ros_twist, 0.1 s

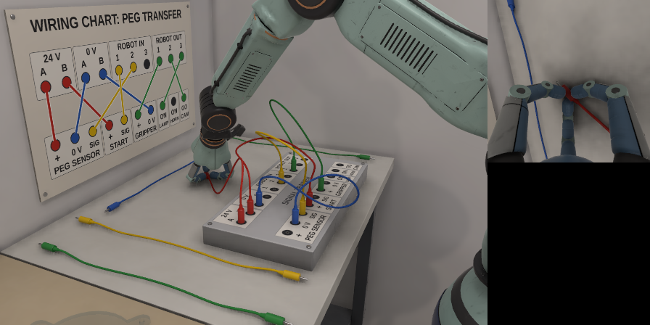R 588 -325 6, 34 -46 -82, -48 66 -58, 12, tips 0 -14 133, 12 6 133, -13 6 133. Base. Camera 139 612 436, 33 -87 -36, -94 -35 -1

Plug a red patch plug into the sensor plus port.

twist: {linear: {x: 0.001, y: -0.003, z: 0.008}, angular: {x: 0.00, y: 0.00, z: 0.00}}
gripper: {position: 0.000}
thumb: {thumb_x: 0.000, thumb_y: 0.012, thumb_z: -0.005}
index: {index_x: -0.018, index_y: -0.010, index_z: -0.014}
middle: {middle_x: 0.018, middle_y: -0.016, middle_z: -0.013}
cmd_vel: {linear: {x: 0.000, y: 0.000}, angular: {z: 0.00}}
